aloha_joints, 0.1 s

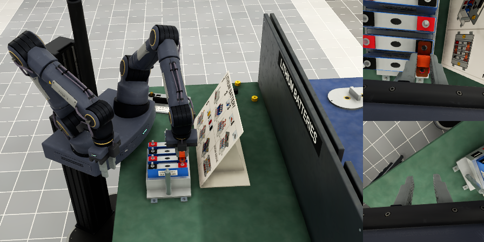R joints 23 -7 7 118 -21 64 -10, 305 -341 1095, 0 0 -100, -4 100 0, 33. L joints -39 57 0 77 -20 75 -9, 425 -62 995, -14 23 -96, 86 51 0, 21. Torso joints 584. Base. Camera 1038 -1144 2071, -39 70 -60, 88 47 -3
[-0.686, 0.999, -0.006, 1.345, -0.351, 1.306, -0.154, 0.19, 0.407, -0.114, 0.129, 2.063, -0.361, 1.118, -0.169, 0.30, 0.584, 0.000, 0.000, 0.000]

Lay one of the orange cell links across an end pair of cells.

[-0.682, 1.012, -0.008, 1.351, -0.354, 1.285, -0.151, 0.00, 0.407, -0.114, 0.129, 2.063, -0.361, 1.118, -0.169, 0.30, 0.584, 0.000, 0.000, 0.000]
